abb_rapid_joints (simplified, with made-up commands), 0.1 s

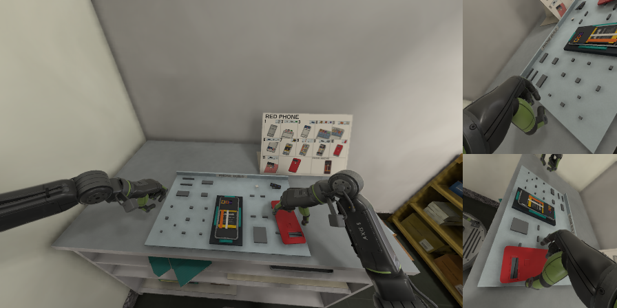R joints 25 27 -11 114 -118 102 146, 414 -173 56, -2 -5 -100, 34 94 -5, 57, tips 15 -3 124, 15 96 125, 6 44 75, -10 40 66, -21 39 60. L joints 107 81 -123 122 69 -40 24, 421 300 71, 0 0 -100, -90 43 -1, 5, tips 17 -32 107, 18 -61 108, 6 -43 75, -10 -40 67, -21 -39 60. Torso joints 377. Base. Camera 108 7 559, 79 6 -61, 7 -100 0
T_ROB_R: MoveAbsJ [24.5,27.0,-10.9,114.0,-117.8,102.0,146.5], v10, fine, tool0;
T_ROB_R: g_MoveTo 57.5;
T_ROB_R: Set_thumb [15.1,-2.6,124.2];
T_ROB_R: Set_index [15.1,96.2,125.5];
T_ROB_R: Set_middle [6.2,43.5,74.6];
T_ROB_R: Set_ring [-9.9,40.0,66.4];
T_ROB_R: Set_little [-21.3,39.3,59.9];
T_ROB_L: MoveAbsJ [106.9,81.0,-122.7,122.4,68.6,-39.8,24.3], v10, fine, tool0;
T_ROB_L: g_MoveTo 5.2;
T_ROB_L: Set_thumb [17.4,-32.3,106.5];
T_ROB_L: Set_index [18.1,-61.5,107.7];
T_ROB_L: Set_middle [6.1,-43.4,74.7];
T_ROB_L: Set_ring [-9.8,-40.4,66.5];
T_ROB_L: Set_little [-21.4,-39.2,60.0];
Set_torso [376.6];
Set_base [0.0,0.0,0.0];

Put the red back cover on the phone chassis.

T_ROB_R: MoveAbsJ [28.2,30.4,-14.7,108.4,-110.4,99.7,138.7], v300, fine, tool0;
T_ROB_R: g_MoveTo 60.1;
T_ROB_R: Set_thumb [15.1,-4.6,124.2];
T_ROB_R: Set_index [15.0,98.1,125.5];
T_ROB_R: Set_middle [6.1,43.7,74.3];
T_ROB_R: Set_little [-21.1,39.1,59.2];
T_ROB_L: MoveAbsJ [107.0,81.1,-122.6,122.4,68.7,-39.9,24.2], v10, fine, tool0;
T_ROB_L: g_MoveTo 5.4;
T_ROB_L: Set_thumb [17.4,-32.1,106.6];
T_ROB_L: Set_index [17.8,-61.4,108.1];
T_ROB_L: Set_middle [6.0,-43.5,75.0];
T_ROB_L: Set_ring [-9.9,-40.6,66.2];
T_ROB_L: Set_little [-21.2,-39.3,60.2];
